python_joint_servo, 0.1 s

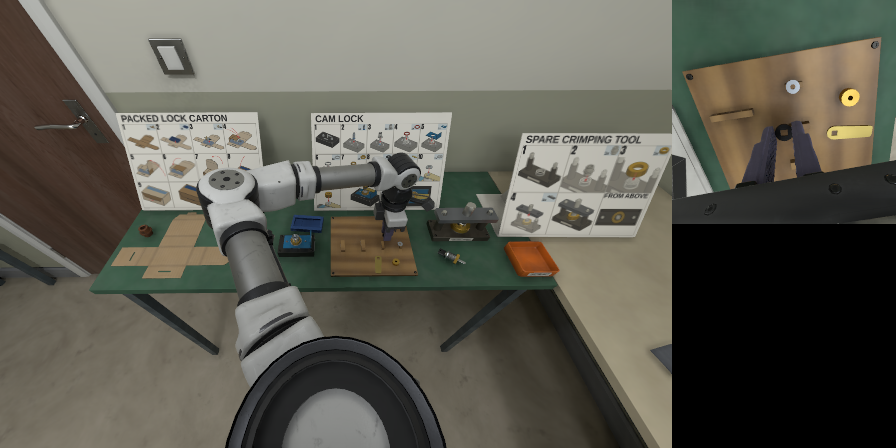R joints -35 91 99 106 91 81 14, 703 -148 48, 0 0 -100, -100 -8 0, 18. Torso joints 645. Base. Head 0 50. Camera 247 0 632, 64 0 -77, 0 -100 0
arm.servo_j([-0.608, 1.591, 1.726, 1.849, 1.591, 1.419, 0.252])
arm.gripper.move(0.018)
torso.move(0.645)
base.move(0.000, 0.000, 0.000)
head.move(-0.002, 0.872)

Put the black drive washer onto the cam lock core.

arm.servo_j([-0.735, 1.634, 1.690, 1.910, 1.544, 1.444, 0.307])
arm.gripper.move(0.000)
